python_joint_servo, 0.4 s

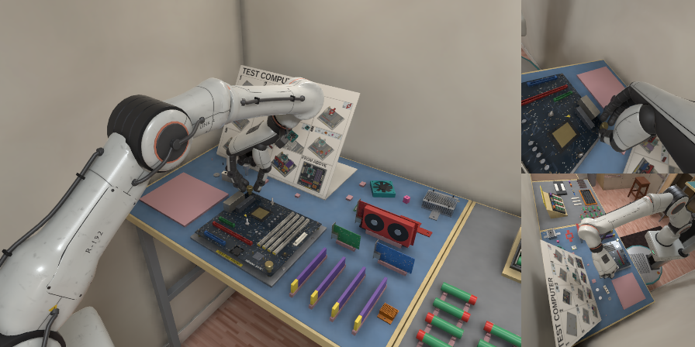R joints -13 48 59 1 106 -151, 650 256 55, 1 1 -100, -55 83 0, 16, tips 21 48 176, 34 85 178, 8 86 177, -14 57 94, -30 56 84. Torso joints 406. Base. Camera 165 -453 667, 49 67 -56, 79 -61 -4
arm.servo_j([-0.223, 0.842, 1.030, 0.019, 1.845, -2.630])
arm.gripper.move(0.016)
arm.move_thumb(0.021, 0.048, 0.176)
arm.move_index(0.034, 0.085, 0.178)
arm.move_middle(0.008, 0.086, 0.177)
arm.move_ring(-0.014, 0.057, 0.094)
arm.move_little(-0.030, 0.056, 0.084)
torso.move(0.406)
base.move(0.000, 0.000, 0.000)

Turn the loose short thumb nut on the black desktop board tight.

arm.servo_j([-0.224, 0.852, 1.015, 0.009, 1.862, -2.624])
arm.gripper.move(0.015)
arm.move_thumb(0.021, 0.049, 0.176)
arm.move_index(0.034, 0.083, 0.178)
arm.move_middle(0.008, 0.084, 0.177)
